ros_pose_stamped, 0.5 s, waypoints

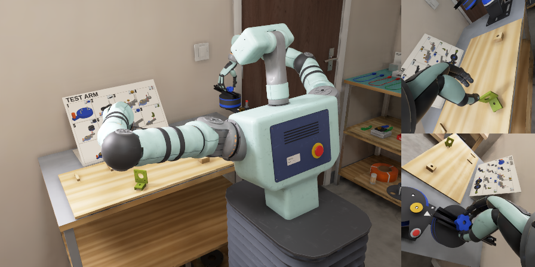R 570 -164 232, -5 -18 -98, 27 94 -19, 32, tips 6 17 104, 20 61 106, 3 61 106. L 349 366 148, 0 -1 -100, -79 61 0, 26, tips 13 -21 104, 20 -59 105, 5 -60 105. Base. Camera -697 695 692, 80 -44 -41, -50 -86 -5
right_pose: {position: {x: 0.5696, y: -0.1636, z: 0.2324}, orientation: {x: -0.138, y: -0.986, z: 0.092, w: 0.014}}
right_gripper: {position: 0.0316}
right_thumb: {thumb_x: 0.0062, thumb_y: 0.0168, thumb_z: 0.1040}
right_index: {index_x: 0.0198, index_y: 0.0614, index_z: 0.1057}
right_middle: {middle_x: 0.0033, middle_y: 0.0607, middle_z: 0.1055}
left_pose: {position: {x: 0.3494, y: 0.3661, z: 0.1483}, orientation: {x: 0.441, y: -0.897, z: 0.002, w: 0.004}}
left_gripper: {position: 0.0257}
left_thumb: {thumb_x: 0.0127, thumb_y: -0.0212, thumb_z: 0.1043}
left_index: {index_x: 0.0199, index_y: -0.0593, index_z: 0.1051}
left_middle: {middle_x: 0.0053, middle_y: -0.0597, middle_z: 0.1050}
base: {forward: 0.0000, left: 0.0000, turn_left: 0.000}

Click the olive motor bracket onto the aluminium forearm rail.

right_pose: {position: {x: 0.5532, y: -0.1765, z: 0.2684}, orientation: {x: 0.017, y: -0.996, z: 0.087, w: -0.002}}
right_gripper: {position: 0.0444}
right_thumb: {thumb_x: 0.0125, thumb_y: 0.0106, thumb_z: 0.1042}
right_index: {index_x: 0.0176, index_y: 0.0678, index_z: 0.1057}
right_middle: {middle_x: 0.0033, middle_y: 0.0675, middle_z: 0.1054}
left_pose: {position: {x: 0.3560, y: 0.3685, z: 0.0973}, orientation: {x: 0.379, y: -0.925, z: 0.002, w: -0.002}}
left_gripper: {position: 0.0262}
left_thumb: {thumb_x: 0.0127, thumb_y: -0.0195, thumb_z: 0.1044}
left_index: {index_x: 0.0200, index_y: -0.0582, index_z: 0.1052}
left_middle: {middle_x: 0.0054, middle_y: -0.0585, middle_z: 0.1051}
